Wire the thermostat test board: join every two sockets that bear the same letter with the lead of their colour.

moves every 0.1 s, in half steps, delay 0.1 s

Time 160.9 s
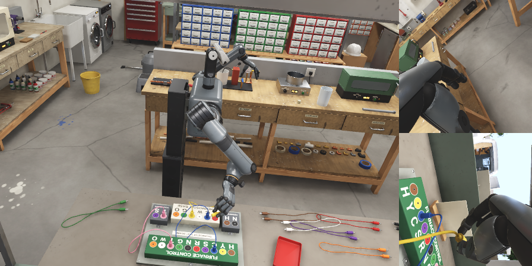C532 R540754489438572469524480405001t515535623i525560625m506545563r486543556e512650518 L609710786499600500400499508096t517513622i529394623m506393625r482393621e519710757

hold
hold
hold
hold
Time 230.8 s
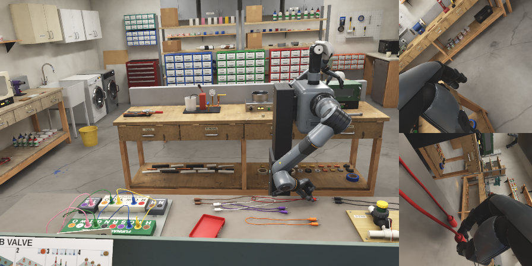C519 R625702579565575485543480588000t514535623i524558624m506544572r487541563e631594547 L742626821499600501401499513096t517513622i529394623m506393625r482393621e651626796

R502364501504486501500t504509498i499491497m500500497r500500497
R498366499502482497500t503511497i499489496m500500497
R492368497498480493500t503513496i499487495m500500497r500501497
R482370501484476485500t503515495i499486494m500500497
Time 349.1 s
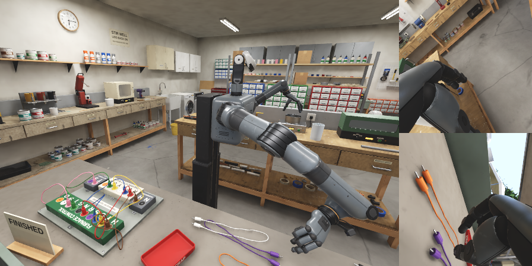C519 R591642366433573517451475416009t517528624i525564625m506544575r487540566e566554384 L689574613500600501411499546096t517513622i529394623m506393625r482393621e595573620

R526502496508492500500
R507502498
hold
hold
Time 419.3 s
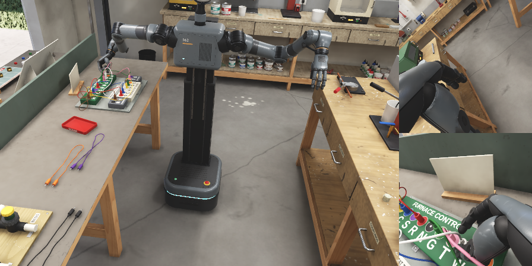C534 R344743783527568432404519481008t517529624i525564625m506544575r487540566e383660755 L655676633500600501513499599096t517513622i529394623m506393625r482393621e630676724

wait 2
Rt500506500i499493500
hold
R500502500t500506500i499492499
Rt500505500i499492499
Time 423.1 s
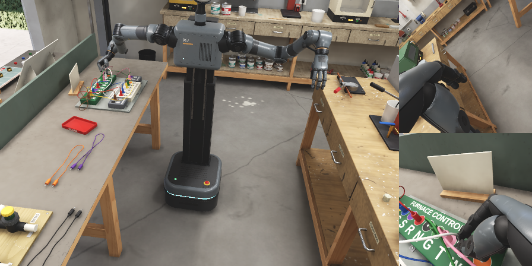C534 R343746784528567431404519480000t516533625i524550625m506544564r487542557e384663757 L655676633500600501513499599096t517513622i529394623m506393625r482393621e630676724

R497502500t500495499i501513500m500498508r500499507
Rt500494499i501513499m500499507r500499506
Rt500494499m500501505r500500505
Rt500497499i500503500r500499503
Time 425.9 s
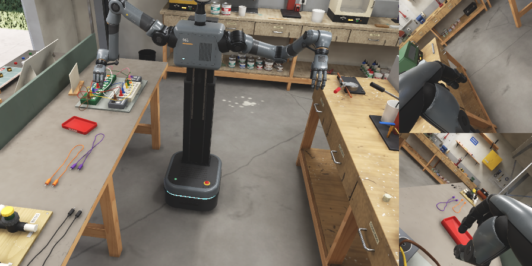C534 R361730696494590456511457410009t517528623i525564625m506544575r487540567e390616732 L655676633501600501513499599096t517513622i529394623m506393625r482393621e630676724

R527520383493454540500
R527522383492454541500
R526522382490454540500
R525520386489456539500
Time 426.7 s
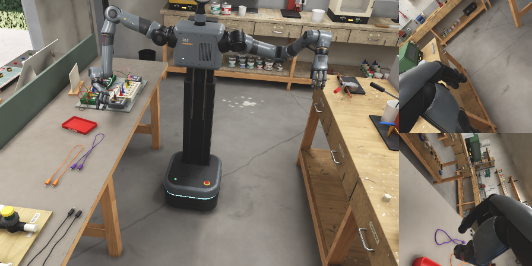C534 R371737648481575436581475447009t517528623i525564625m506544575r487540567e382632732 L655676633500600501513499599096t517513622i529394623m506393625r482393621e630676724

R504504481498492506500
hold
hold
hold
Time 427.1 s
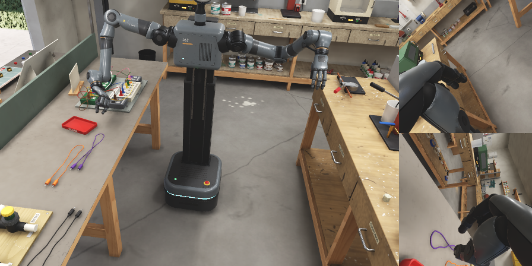C534 R372738642481572433586479453009t517528623i525564625m506544575r487540567e381636732 L655676633501600501513499599096t517513622i529394623m506393625r482393621e630676724

R502500501
hold
B503500500
B512500500
B523500500
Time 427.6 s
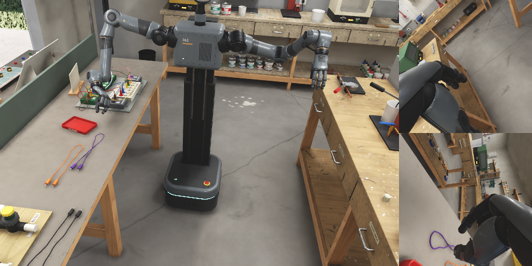C534 R372738642481572433586479453009t517528623i525564625m506544575r487540567e381636732 L655676633500600500513500599096t517513622i529394623m506393625r482393621e630676724

B533500500
B542500500
B550500501
B557500501
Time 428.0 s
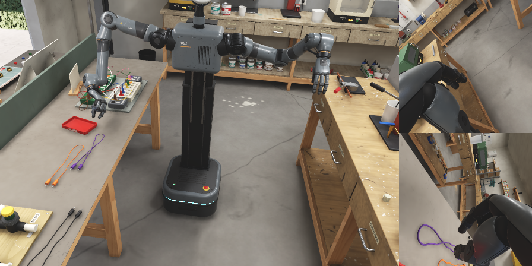C534 R370738626481572433586479453009t517528623i525564625m506544575r487540567e379636719 L653676617500600500513500599096t517513622i529394623m506393625r482393621e628676711

B562500501
B566500500
B568500500
B568500500
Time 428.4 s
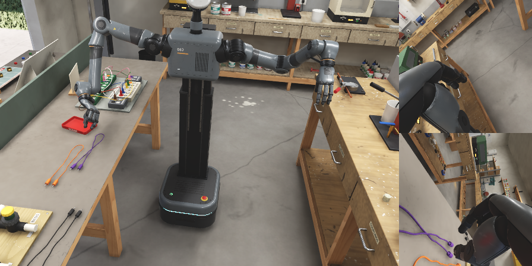C534 R367738599481572433586479453009t517528623i525564625m506544575r487540567e375636692 L650676591500600500513499599096t517513622i529394623m506393625r482393621e625676685

B567500500
B563500500
B558500500
B552500500
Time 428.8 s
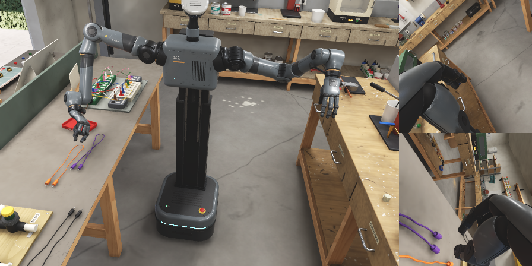C534 R363738571482572433586479453009t517528623i525564625m506544575r487540567e372636664 L646676562501600501513499599096t517513622i529394623m506393625r482393621e621676657

B544500500
B535500500
B525500501
B514500501
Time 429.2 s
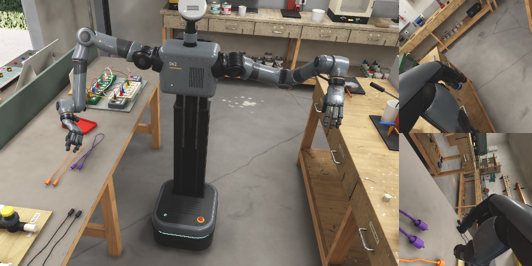C534 R361738553482572433586479453009t517528623i525564625m506544575r487540567e369636645 L643676544501600501513499599096t517513622i529394623m506393625r482393621e618676637

hold
L501498508
hold
hold
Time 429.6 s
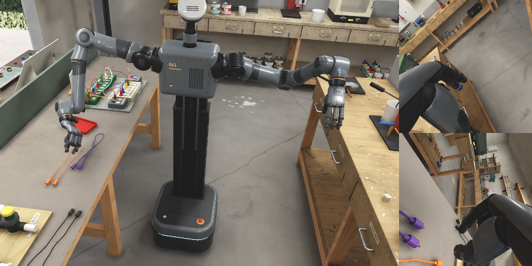C534 R361738551482572433586479454009t517528623i525564625m506544575r487540567e369636641 L643676543500600501513499599096t517513622i529394623m506393625r482393621e618676634

hold
R501530498
R500558503
R500570507
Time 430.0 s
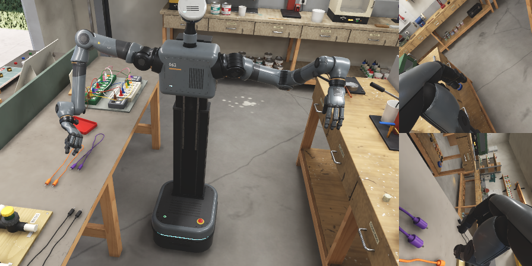C534 R361742551482572433586479454009t517528623i525564625m506544575r487540567e368638641 L644676543500600501513499599096t517513622i529394623m506393625r482393621e618676634

R500564507
R500540503
R500512500502500501500
R501498498
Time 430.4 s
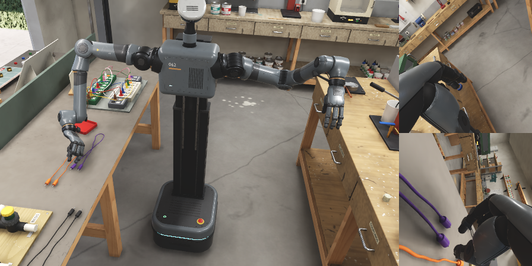C534 R360753552482572433586479454009t517528623i525564625m506544575r487540567e366649641 L643676543501600501513499599096t517513622i529394623m506393625r482393621e618676634

hold
hold
hold
R498504499
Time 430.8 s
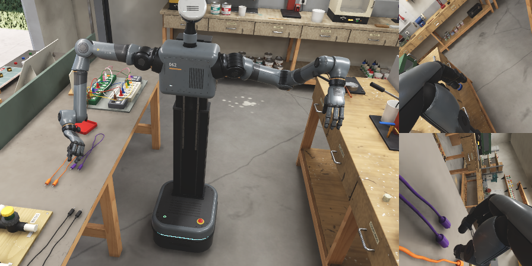C534 R361753552481572433586479454009t517528623i525564625m506544575r487540567e366649641 L643676543500600501513499599096t517513622i529394623m506393625r482393621e618676634

R500506497
R501508498
R500510497
R500510497
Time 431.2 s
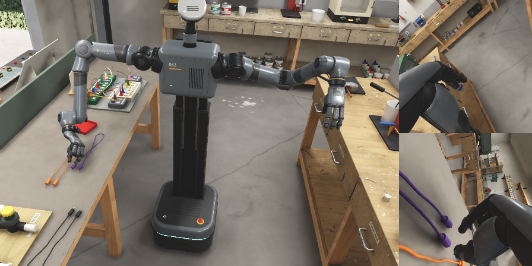C534 R361754552481572433586479454009t517528623i525564625m506544575r487540567e366650641 L643676543500600501513499599096t517513622i529394623m506393625r482393621e618676634

R500510497498498499500
R500510497
R498510496
R500510497
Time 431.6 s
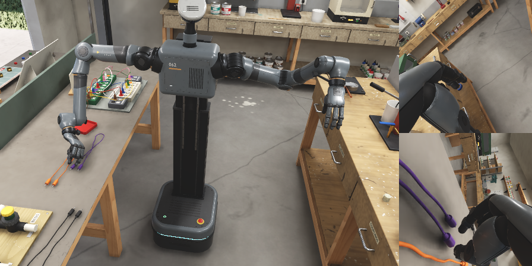C534 R360756551482572433586479454009t517528623i525564625m506544575r487540567e366653641 L643676543500600501513499599096t517513622i529394623m506393625r482393621e618676634

R500510500
R499512502
R500512500
R500512500
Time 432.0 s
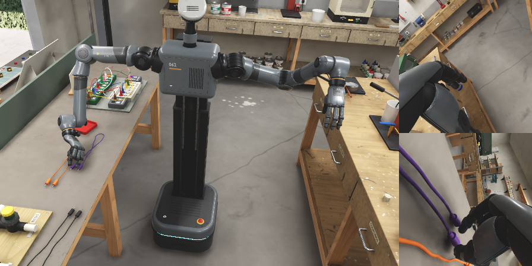C534 R360759551482572433586479454009t517528623i525564625m506544575r487540567e366656640 L643676543500600501513499599096t517513622i529394623m506393625r482393621e618676634

R500510500
R500510500
R500512500
R500498500
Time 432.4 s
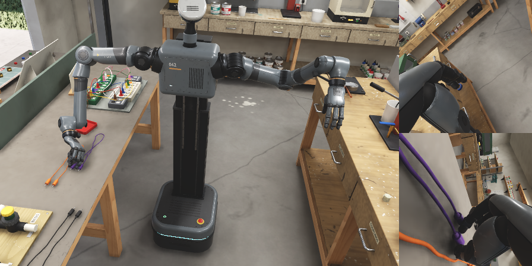C534 R360761551482572433586479454008t516529623i525564625m506544575r487540567e366658640 L643676543500600501513499599096t517513622i529394623m506393625r482393621e618676634

hold
hold
R500502500
hold
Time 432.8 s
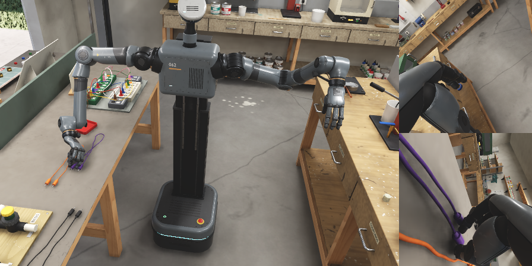C534 R360760550482572433586479454009t517529623i525564625m506544575r487540567e366658640 L643676543501600501513499599096t517513622i529394623m506393625r482393621e618676634

hold
hold
hold
hold
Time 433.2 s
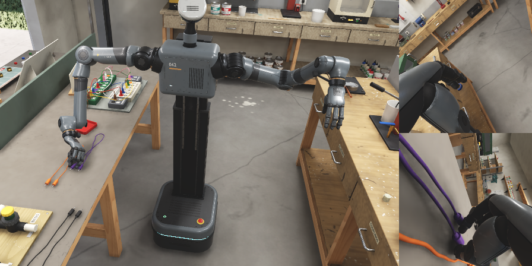C534 R360760551482572433586479454009t517529623i525564625m506544575r487540567e366658640 L643676543500600501513499599096t517513622i529394623m506393625r482393621e618676634

hold
Re499496492
hold
R500504503t500504500i499496500e498496489
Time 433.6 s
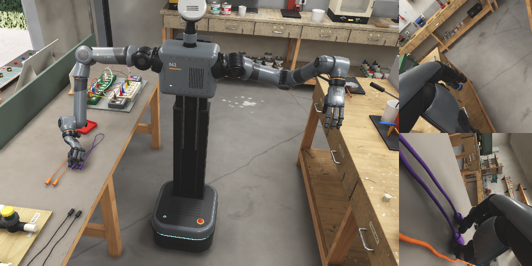C534 R360760551482572433586479454009t517529623i525564625m506544575r487540567e366657640 L643676543500600501513499599096t517513622i529394623m506393625r482393621e618676634

R502512507e500506497
R502512507t501504500i500495500
R502512504t502504500i500495500
R500514503t502504500
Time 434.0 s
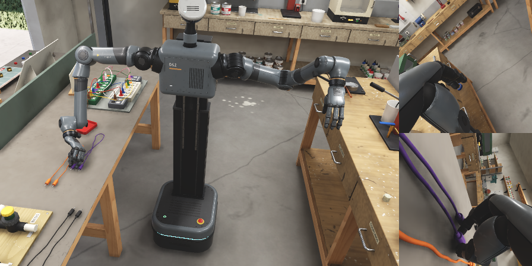C534 R361761551482571432586478455003t515532623i525560625m506544575r487540567e366657639 L644676543500600501513499599096t517513622i529394623m506393625r482393621e618676634

Rt502503499i500497499
Rt502510497i499491496m500500498r500500498
Rt503516494i499484493m500500497r500500497
R499494504t503517494i499482492
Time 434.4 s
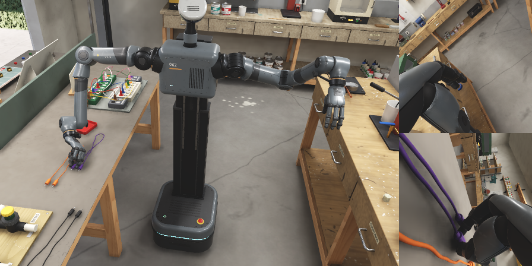C534 R361761551483571432586478455001t516534623i525559625m506544574r487540566e366658639 L644676543500600501513499599096t517513622i529394623m506393625r482393621e618676634

R498466506503500502500m500500497r500500497
R504432528500498503500t504515495m500500497r500500497
R517412570500494500500t504509498i499488496m500500497r500500497
R527416605500492500500t504508498i499490497m500500497r500500497
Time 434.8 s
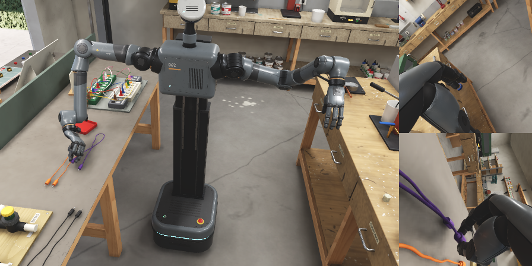C534 R361752556483572433587479455000t514535622i525558624m506544570r487540562e366649641 L643676543501600501513499599096t517513622i529394623m506393625r482393621e618676634

R532428621500490500500t504510497i499488496m500500497r500500497
R533438627501488498500t504513496i499487495m500500497
R529444629501484498500t504515495i499485493m500500497r500501498
R529444629501482498500t505516495i499483493m500500497
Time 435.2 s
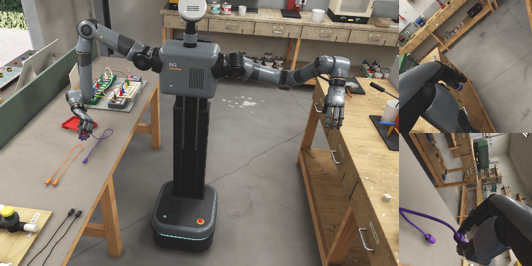C534 R368737582488572432590480462000t515534623i524558625m506544566r487540559e373624642 L643676543500600501513499599096t517513622i529394623m506393625r482393621e618676634

R530442630504480498500m500501498r500501499
R533442629504478498500i499484493r500501499
R533442629504476498500r500501499
R530442630507474498500
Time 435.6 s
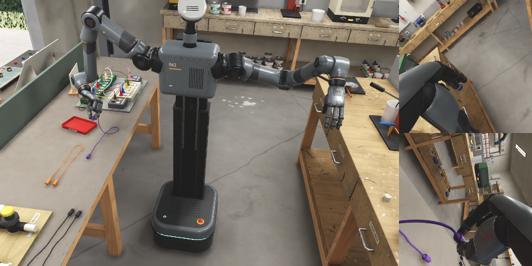C534 R375724609497574432595480475000t514535623i524557624m506545564r487542557e381610638 L643676543501600501513499599096t517513622i529394623m506393625r482393621e618676634

R530442630508474499500
R529442629511472498500
R528442630513472500500
R525444634514470501500
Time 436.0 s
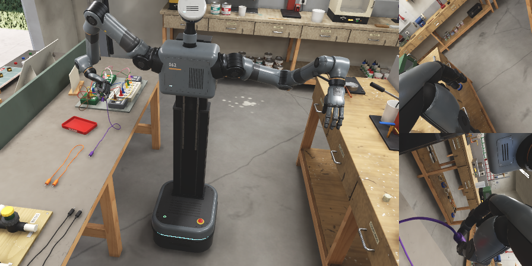C534 R382712637509578438598482492000t514534623i524557624m506545564r487542557e387604633 L643676543501600501513499599096t517513622i529394623m506393625r482393621e618676634

R520446634516468502500
R515448634519468502500
R512448634522468504500
R511448636522466507500
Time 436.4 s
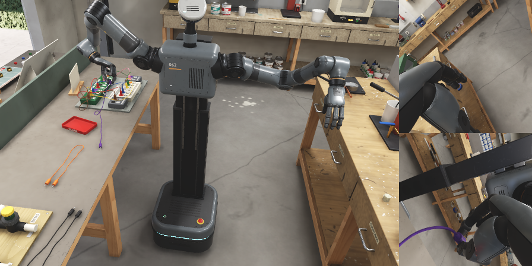C534 R386701666519585451598484511000t514534623i524557624m506545564r487542557e389603630 L643676543500600501513499599096t517513622i529394623m506393625r482393621e618676634

R514448635524466511500
R517448635528464513500
R517446635529464514500
R512452634532462521500
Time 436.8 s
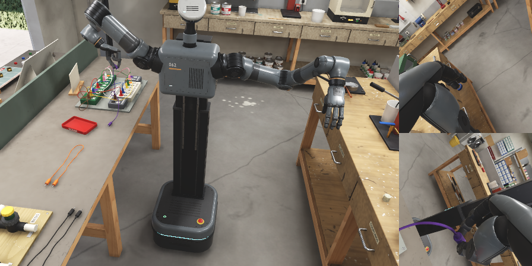C534 R389690695521594471594489533000t514534623i524557624m506545564r487542557e389602629 L643676543500600501513499599096t517513622i529394623m506393625r482393621e618676634

R504464632535460526500
R476504609536458532500
R441554576535458536500
R417588551533458542500
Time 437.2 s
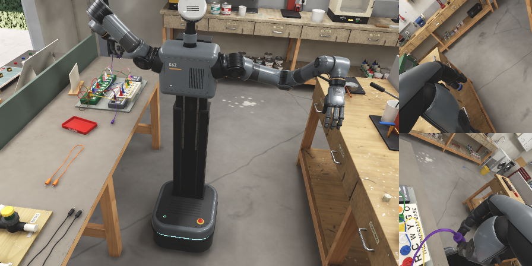C534 R386688720504600498582498557000t514534623i524557624m506545564r487542557e391600630 L644676543500600501513499599096t517513622i529394623m506393625r482393621e618676634

R409602539533460547500
R418596533528464546500
R436578529521470543500
R448566526516474539500
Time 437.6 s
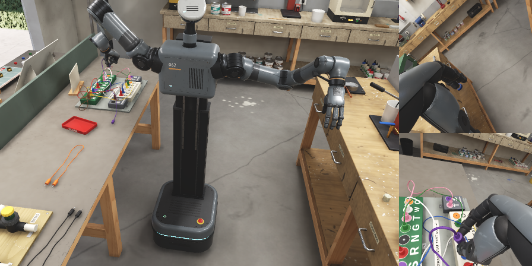C534 R367708728471595514562508578000t514534623i524557624m506545564r487542557e390601638 L643676543501600501513499599096t517513622i529394623m506393625r482393621e618676634

R457556521515478534500
R469542512510486523500e492522554
R481526508506492515500t506517494r500501500e477528520
R486520512506492512500e466532502
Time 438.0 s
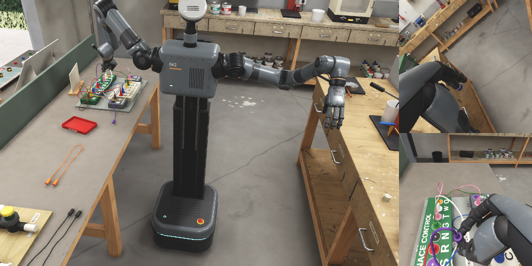C534 R358717732450585515549514586000t514534623i524557624m506545564r487542557e392603653 L644676543500600501513499599096t517513622i529394623m506393625r482393621e618676634

R486520512506492512500e462536494
R486520509504494511500t506512496i499488495e464534491
R487520508502494511500t505506498i499493497m500500499r500500499e469534492
R485518506502494511500e472534494
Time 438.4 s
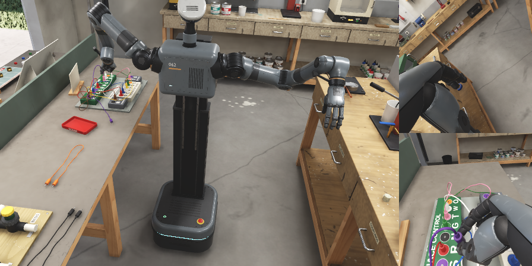C534 R355721733442580515543515589001t515534623i524558625m506545564r486543557e385610653 L643676543501600501513499599096t517513622i529394623m506393625r482393621e618676634

R486518505503494510500
R485518506504494511500t502508498i499493498
R485520506503492512500
R484540505503492512500
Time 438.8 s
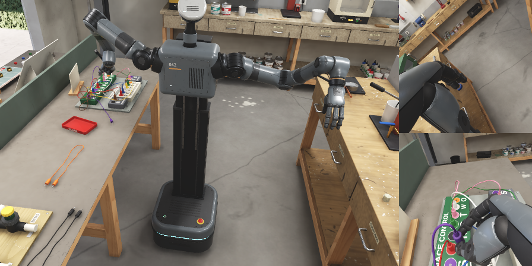C534 R351725735435575513537517591002t517533623i525559625m506545563r486543556e379617652 L643676543500600501513499599096t517513622i529394623m506393625r482393621e618676634

R481568506503492512500
R486578505503494510500t502508498i499491497m500500501
R493568502t502510497i499489496r500500501e476576502
R499542502t502512496i499488495
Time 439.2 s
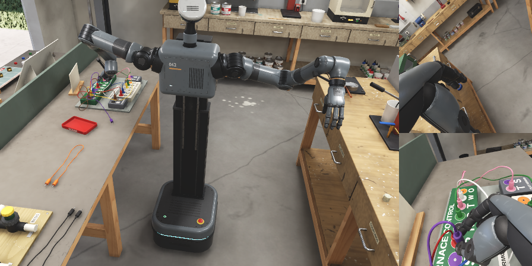C534 R348739735429569510531518593002t517534623i525558625m506545563r486543556e370635650 L643676543500600501513499599096t517513622i529394623m506393625r482393621e618676634

R505514504t501510497i499490496
Rt501508498i499492497
Rt502507499
hold
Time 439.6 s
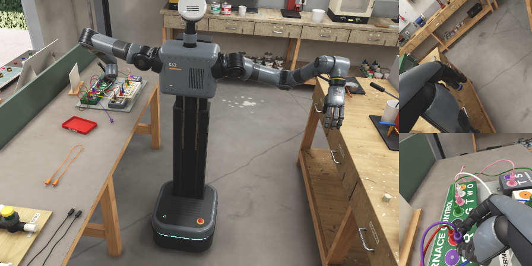C534 R349742736429569511532518593001t515534623i524558624m506545564r486543557e369640651 L644676543500600501513499599096t517513622i529394623m506393625r482393621e618676634

hold
Rt502508498
R500500500
R498502499
